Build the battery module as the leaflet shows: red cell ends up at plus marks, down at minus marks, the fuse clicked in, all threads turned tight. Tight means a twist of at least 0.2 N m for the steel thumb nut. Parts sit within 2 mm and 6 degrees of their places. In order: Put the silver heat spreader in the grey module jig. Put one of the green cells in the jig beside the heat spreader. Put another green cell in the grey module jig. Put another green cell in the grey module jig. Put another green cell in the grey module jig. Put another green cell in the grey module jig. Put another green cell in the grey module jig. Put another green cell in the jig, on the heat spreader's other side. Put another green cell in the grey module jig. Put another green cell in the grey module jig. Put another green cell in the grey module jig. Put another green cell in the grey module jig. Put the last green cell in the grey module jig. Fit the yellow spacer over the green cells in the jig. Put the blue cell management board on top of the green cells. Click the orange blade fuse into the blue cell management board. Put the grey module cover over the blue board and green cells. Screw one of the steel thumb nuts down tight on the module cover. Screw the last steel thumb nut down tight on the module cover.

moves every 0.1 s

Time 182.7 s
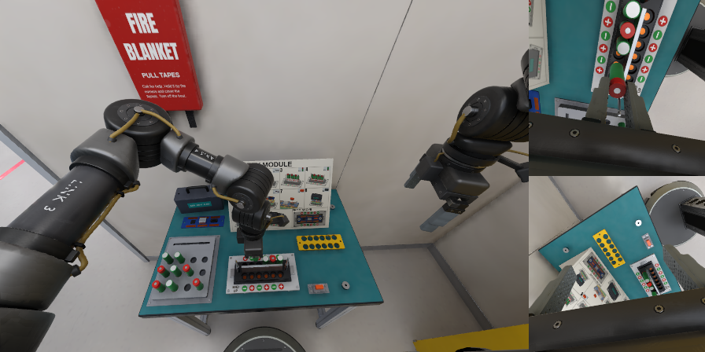C545 R586588314500600500476500403110e636507279 L494649313500600500505500400020e441550327 E498545

L509538499
L500533500
L498520500
L499509500
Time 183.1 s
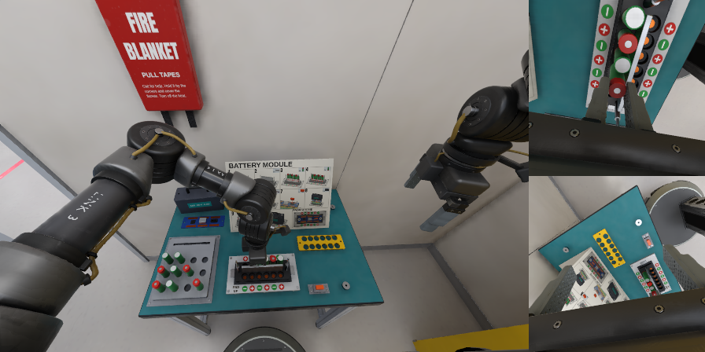C545 R586587314500600500476500403110e637507279 L495660313500600500505500400020e445560327 E498545

hold
hold
hold
L499500500
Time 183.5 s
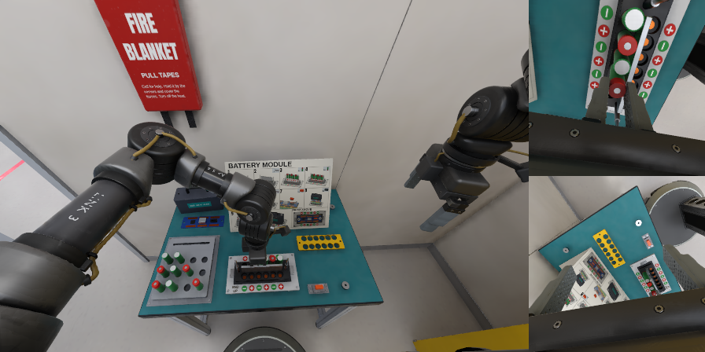C545 R586588314500600500476500403110e636507279 L495660313500600500505500400020e444561327 E498545

L498502499
L498504498
L499505499
L500505500
